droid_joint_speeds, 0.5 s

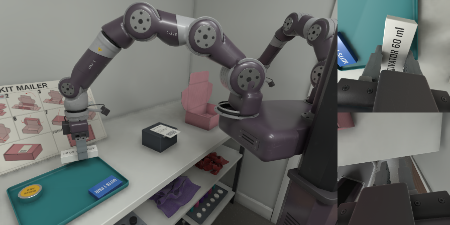R joints 11 29 33 77 9 35 -51, 514 -255 124, 11 7 -99, 54 -84 0, 20. L joints 73 51 16 71 0 42 28, 205 664 75, 0 1 -100, 98 20 0, 41. Torso joints 705. Base. Camera -399 552 423, 90 -28 -34, -29 -96 4

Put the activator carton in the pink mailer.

[-0.01, -0.01, 0.00, 0.01, 0.00, 0.00, 0.01, 0.79, -0.44, -0.75, 0.28, 0.82, 0.01, -0.35, -0.11, 0.67, 0.000, 0.000, 0.000, 0.000]
